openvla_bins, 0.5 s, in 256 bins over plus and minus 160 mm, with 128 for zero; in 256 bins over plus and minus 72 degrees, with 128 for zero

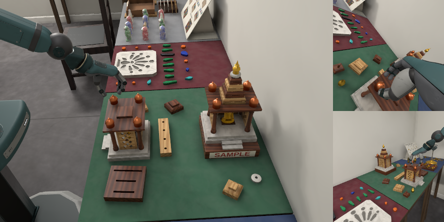R -193 -69 948, 7 75 65, 95 -26 19, 36, tips 15 21 125, 24 72 126, 7 72 125. Base. Camera 766, -4 -75 -66

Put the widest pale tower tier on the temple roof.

128 124 125 128 128 128 101 127 126 129 127 131 129 127 125 126 128 128 128
